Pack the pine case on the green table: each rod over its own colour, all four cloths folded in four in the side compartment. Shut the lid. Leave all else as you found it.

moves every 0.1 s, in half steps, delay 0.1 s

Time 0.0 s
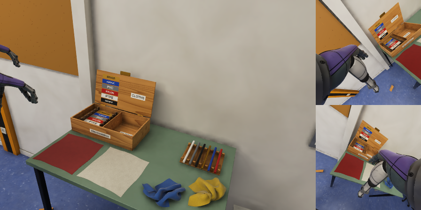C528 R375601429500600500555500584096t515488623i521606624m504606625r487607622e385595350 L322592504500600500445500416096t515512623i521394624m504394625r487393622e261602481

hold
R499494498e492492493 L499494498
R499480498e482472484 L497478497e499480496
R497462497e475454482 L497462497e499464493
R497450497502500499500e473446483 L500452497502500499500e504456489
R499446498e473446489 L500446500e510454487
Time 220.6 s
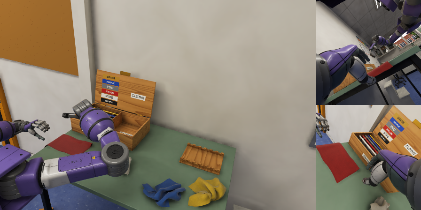C528 R424665480499600500498500600030t515524624i521569625m504569625r488570622e471632397 L346696515585540466463592515060t515491625i521416625m504416625r488415622e276679473

L510502497500502500500e509510495
L512502496e506508498
L511504494e503508497
L509504495e505508496
L509502495e504506499
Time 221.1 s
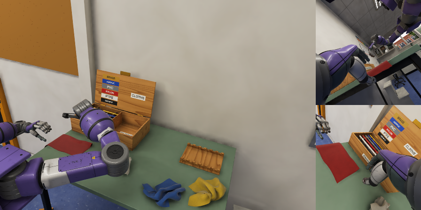C528 R424665480499600500498500600030t515524624i521569625m504569625r488570622e471632397 L348697514585540465463592515060t515491625i521416625m504416625r488415622e277681472

L509504495e504506499
L509504495500502500500e509508498
L510504497
L512504496
L509504495
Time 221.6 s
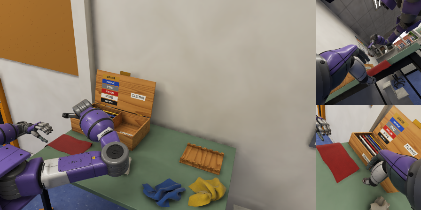C528 R424665480499600500498500600030t515524624i521569625m504569625r488570622e471632397 L351698512584540464463592516060t515491625i521416625m504416625r488415622e279683471

L509504495
L511502494
L511502494500502500500e509510495
L509504495
L510504497
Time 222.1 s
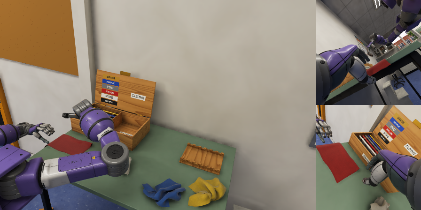C528 R424665480499600500498500600030t515524624i521569625m504569625r488570622e471632397 L354698511584540464463591516060t515491625i521416625m504415625r488415622e280685470

L510502497
L509502495
L509504495e509510495
L511504494500502500500e511512494
L511502494e509510495
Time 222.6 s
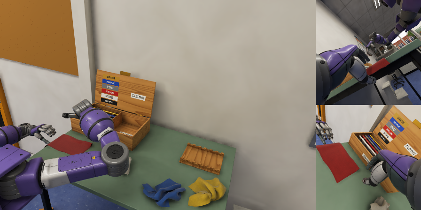C528 R424665480499600500498500600030t515524624i521569625m504569625r488570622e471632397 L356699510584540464463591516060t515491625i521416625m504415625r488415622e282687470

L510502497e507508497
L512502496e509508495
L511502494e506508495
L509500495e505506496
L510500497e505506496
